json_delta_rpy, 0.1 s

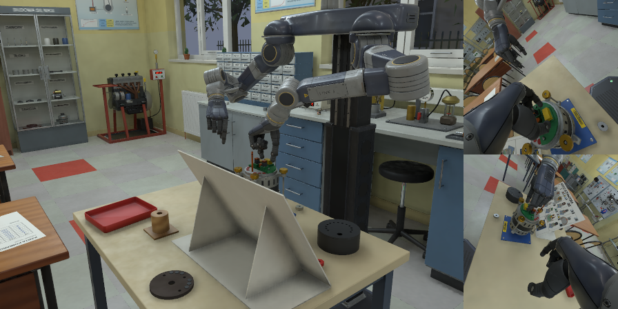R 384 -173 1031, 1 0 -100, 50 87 0, 42, tips 15 8 124, 15 85 125, 7 43 74, -10 40 66, -22 40 60. L 377 66 1013, -1 2 -100, -3 100 2, 20, tips 15 -22 124, 15 -71 125, 6 -44 72, -10 -40 63, -22 -40 56. Base. Camera 1138 953 1360, -55 -79 -28, -81 58 -3

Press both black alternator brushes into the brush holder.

{"left": {"position": {"x": 8.4, "y": -0.3, "z": 5.7}, "rotation": {"roll": -0.7, "pitch": -0.2, "yaw": -0.5}, "grip": 0.14, "thumb": {"thumb_x": 0.0, "thumb_y": -2.0, "thumb_z": 0.0}, "index": {"index_x": -0.1, "index_y": 1.6, "index_z": 0.0}}}
